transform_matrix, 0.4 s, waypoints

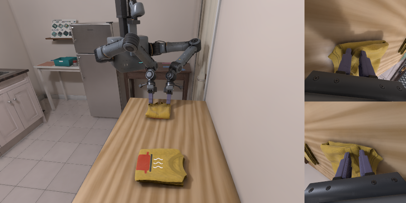R 389 1 42, 52 -29 -80, -66 46 -59, 22. L 467 111 42, 46 -38 -80, 66 -46 60, 22. Base. Camera 1354 -482 624, -78 40 -47, 46 89 -2
right matrix: -0.546 -0.659 0.517 0.389 -0.836 0.463 -0.294 0.001 -0.046 -0.593 -0.804 0.042; gripper: 0.022
left matrix: 0.598 0.656 0.460 0.467 0.801 -0.462 -0.381 0.111 -0.037 0.597 -0.802 0.042; gripper: 0.022
base: 0.000 0.000 0.000

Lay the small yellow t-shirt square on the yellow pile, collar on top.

right matrix: -0.548 -0.685 0.480 0.368 -0.835 0.482 -0.267 0.016 -0.048 -0.547 -0.836 0.043
left matrix: 0.596 0.683 0.423 0.446 0.802 -0.477 -0.359 0.125 -0.044 0.553 -0.832 0.044
